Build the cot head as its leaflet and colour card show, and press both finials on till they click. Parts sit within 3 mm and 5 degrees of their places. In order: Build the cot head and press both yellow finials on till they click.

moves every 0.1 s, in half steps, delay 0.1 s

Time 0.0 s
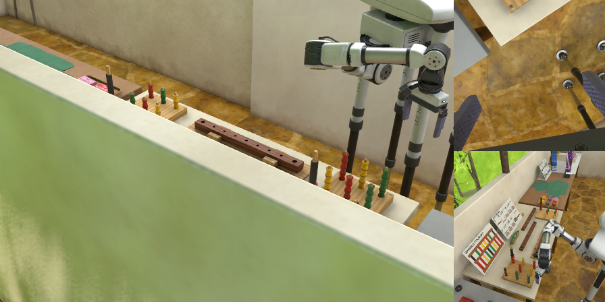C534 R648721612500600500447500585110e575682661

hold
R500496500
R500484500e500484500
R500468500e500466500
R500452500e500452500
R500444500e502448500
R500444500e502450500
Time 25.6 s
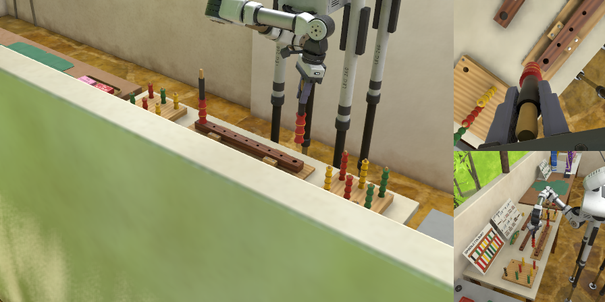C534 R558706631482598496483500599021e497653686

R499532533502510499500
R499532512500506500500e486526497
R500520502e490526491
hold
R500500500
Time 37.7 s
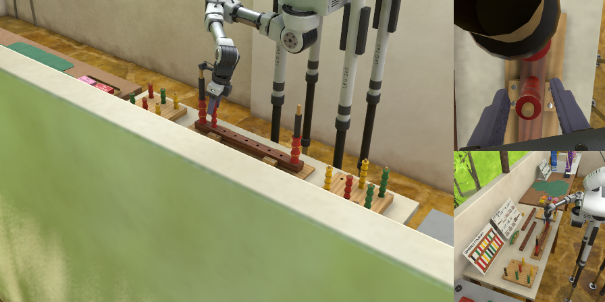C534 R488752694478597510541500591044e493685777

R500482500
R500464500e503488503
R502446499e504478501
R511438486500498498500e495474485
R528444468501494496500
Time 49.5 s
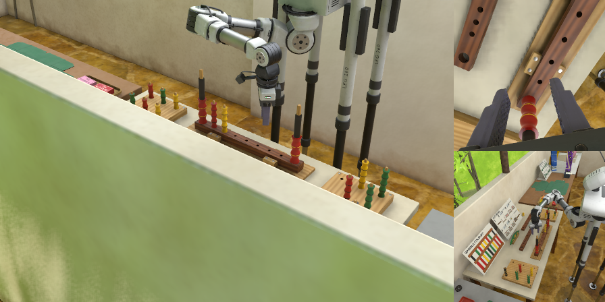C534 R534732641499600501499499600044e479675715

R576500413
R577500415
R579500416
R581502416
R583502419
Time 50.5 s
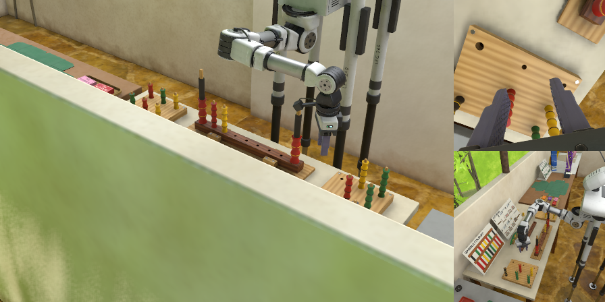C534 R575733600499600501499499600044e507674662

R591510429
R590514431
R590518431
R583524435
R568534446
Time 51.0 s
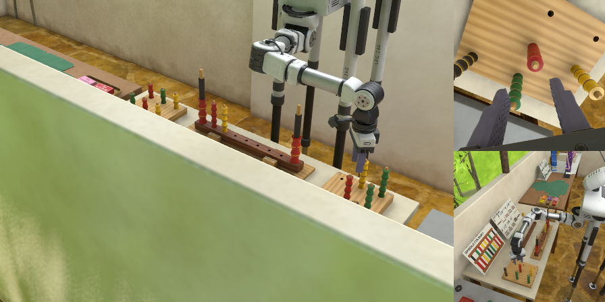C534 R598737582499600501499499600044e531677645

R545538463
R521536480
R506526491
R499512498
hold
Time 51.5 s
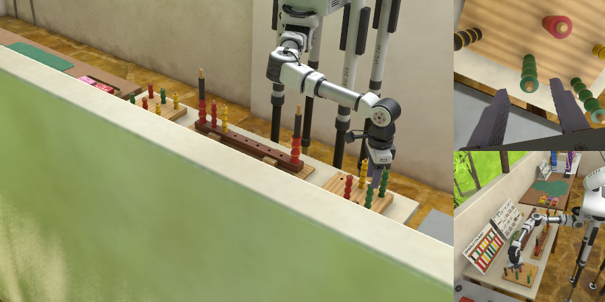C534 R606744575499600501499499600044e544683640

hold
hold
R498524500
R498546500
R498560500
R500550500
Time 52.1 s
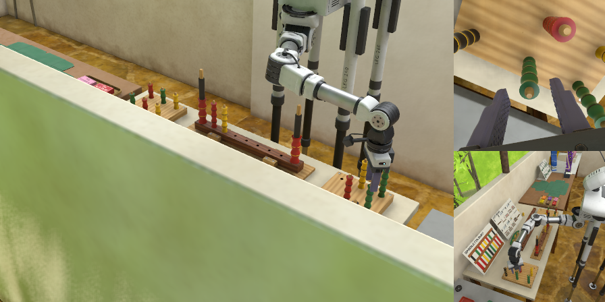C534 R606749576499600500499500600044e543685640

R502530500
R502512500
hold
R498500501500500500460
R498500500500500500460
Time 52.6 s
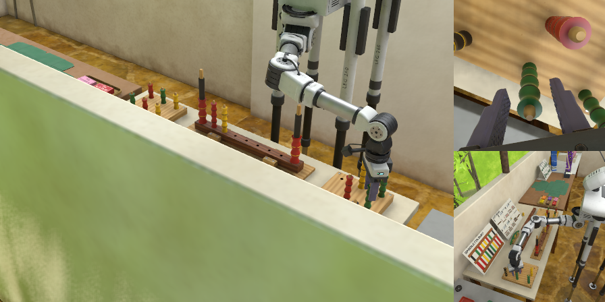C534 R606756576499600500499500600044e543688639

R500500500500500500460
R500500500500500500460
R500500500500500500472
hold
R500498500
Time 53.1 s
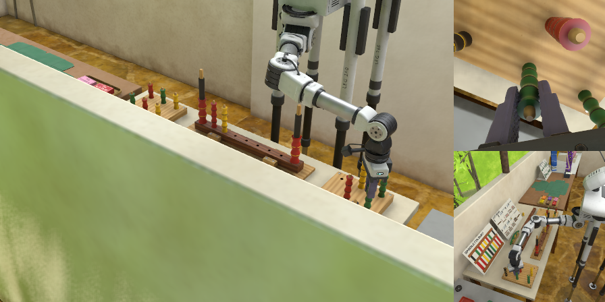C534 R606756576499600500499500600020e543688639

R500488500
R500476502
R499458512
R498446526
R494444554
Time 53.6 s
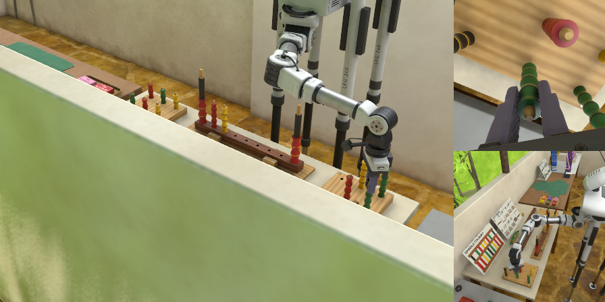C534 R606750577499600500499500600020e542686640

R481450580
R460458591
R440464589
R422470578
R410474567
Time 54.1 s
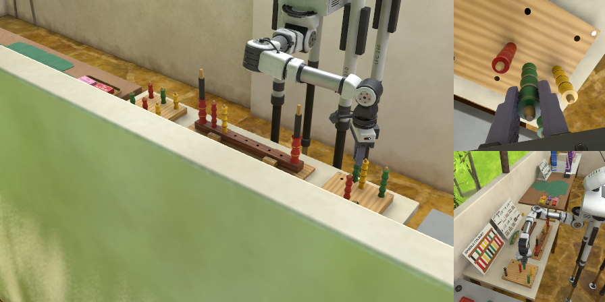C534 R597739596499600499499501600020e526677647

R402476557
R399480553
R398482552
R397484554
R399486556
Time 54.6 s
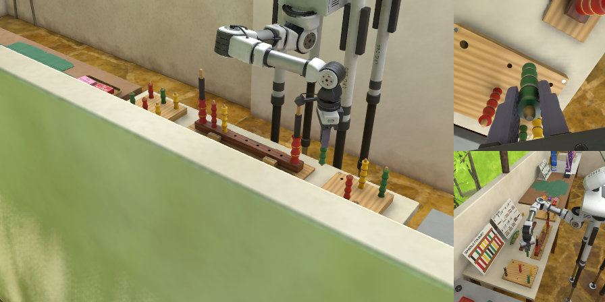C534 R573733611500600500499500600020e504673665

R400488559e432504591
R402490561
R405492566
R409492571
R414494577
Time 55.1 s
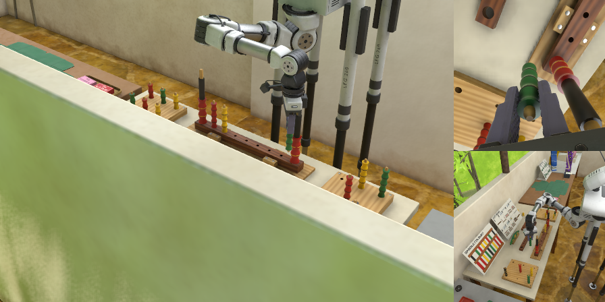C534 R548730626500600500499500600020e487673689

R419496582
R423500585
R428500590
R431502593
R435506596
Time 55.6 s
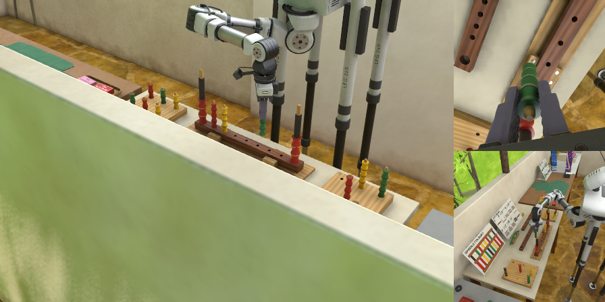C534 R529730648500600500499500600020e478676719

R437508596
R437512594
R440516591
R447528578
R460536558
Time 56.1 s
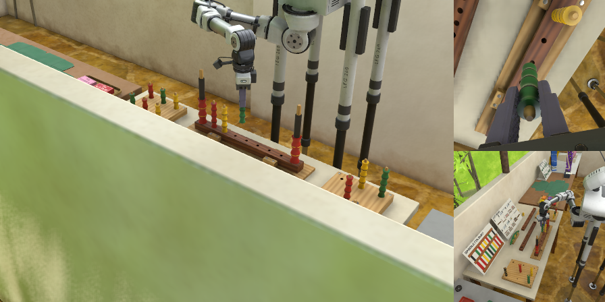C534 R513733671500600500499500600020e481682753

R476536533
R491530514
R498518501
hold
R500500500
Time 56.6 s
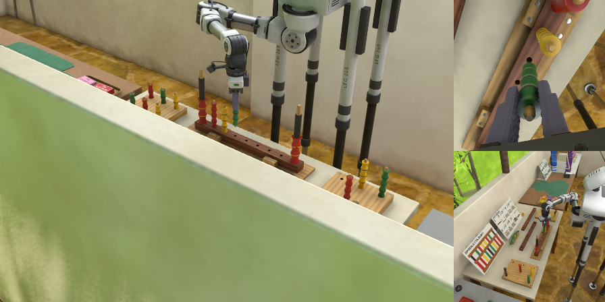C534 R509740677500600500499500600020e485688764

hold
hold
R500518500
R500538500
R500546500
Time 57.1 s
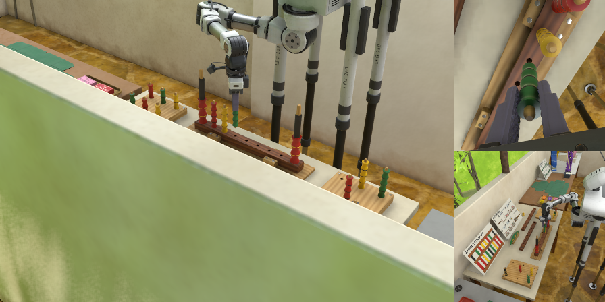C534 R509742678500600501499499600020e485688764

R500538500
R500528500
R500522500
R500518500e498516500
R500516500
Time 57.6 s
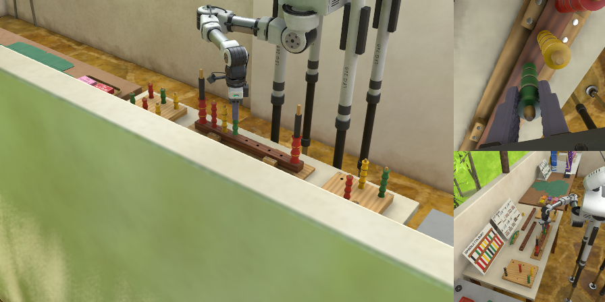C534 R509750678500600500499500600020e485692764

R500510500
R500504500
hold
hold
R500500500500500500524
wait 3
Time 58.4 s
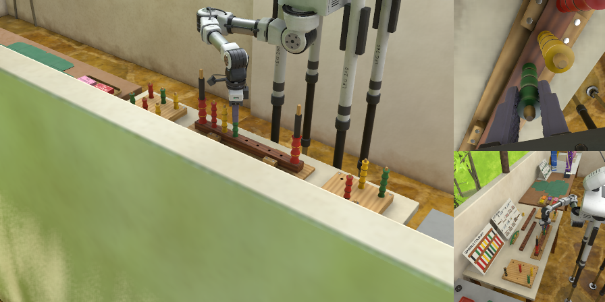C534 R509752678500600500499500600020e485694764

hold
hold
R500494500
R500482500
R500464498
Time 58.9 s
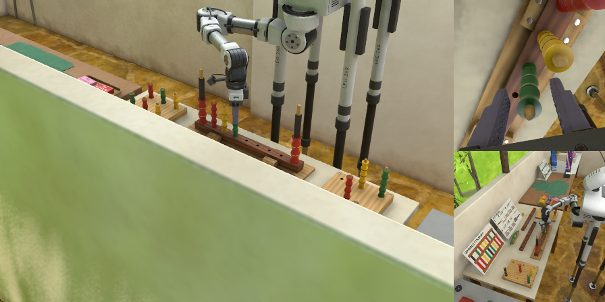C534 R509751678500600500499500600044e485694764

R503444497
R513434487
R530436466
R549450441
R561466422
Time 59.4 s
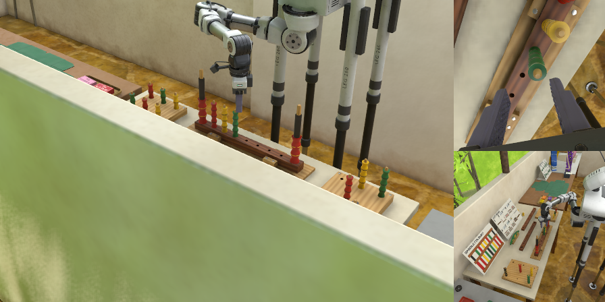C534 R513737673500600500499500600044e483687760

R568478411
R569486405
R566494402
R564498400
R564500400
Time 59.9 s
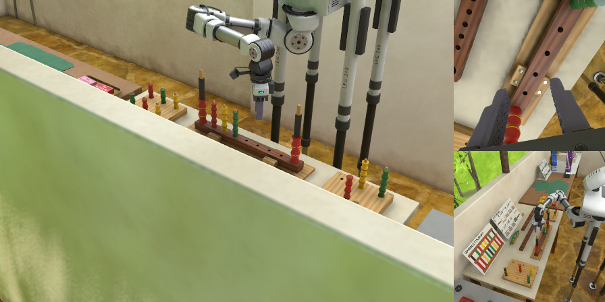C534 R529733650499600501499499600044e478679727

R564500400
R564500402
R564502402
R566502400
R566502400
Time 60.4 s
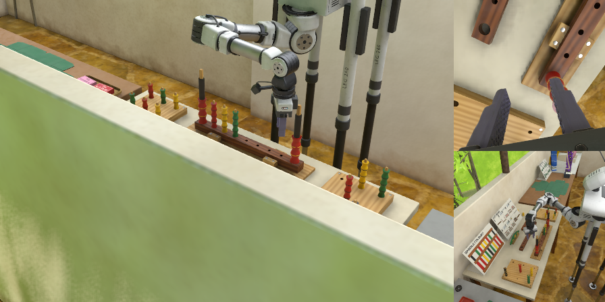C534 R545733625500600501499499600044e484676695

R566500400e557508398
R564502402
R564502402
R564502400
R564504400
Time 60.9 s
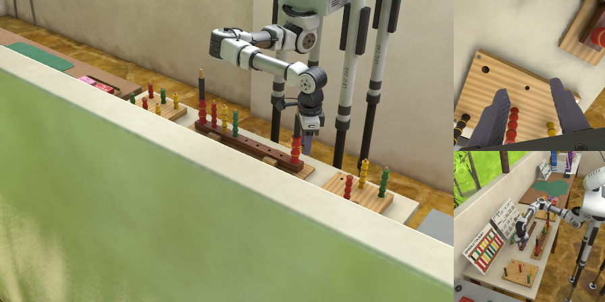C534 R562733600499600501499499600044e500677668

R564506400
R562508401
R562508401
R562510400
R562516400
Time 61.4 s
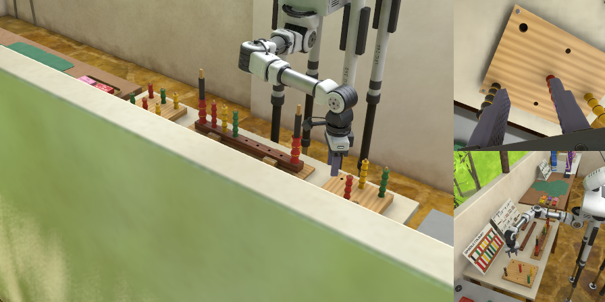C534 R578735575500600501499499600044e522679649

R556524408
R546536425
R531540448
R513538472
R501526488
